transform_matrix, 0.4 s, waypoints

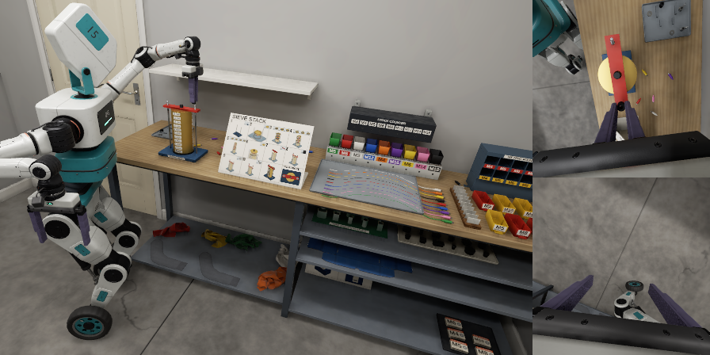R 131 -521 37, 0 0 -100, -99 13 0, 128. L 496 214 312, 0 0 -100, 41 91 0, 17. Base. Camera 623 -1436 750, 14 88 -46, 99 -12 7
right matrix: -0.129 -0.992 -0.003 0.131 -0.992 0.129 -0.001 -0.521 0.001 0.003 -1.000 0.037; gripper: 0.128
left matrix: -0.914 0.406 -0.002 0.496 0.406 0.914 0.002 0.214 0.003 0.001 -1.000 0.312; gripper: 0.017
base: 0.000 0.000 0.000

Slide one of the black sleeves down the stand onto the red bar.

left matrix: -0.914 0.407 -0.001 0.502 0.407 0.914 0.004 0.212 0.002 0.003 -1.000 0.309; gripper: 0.008
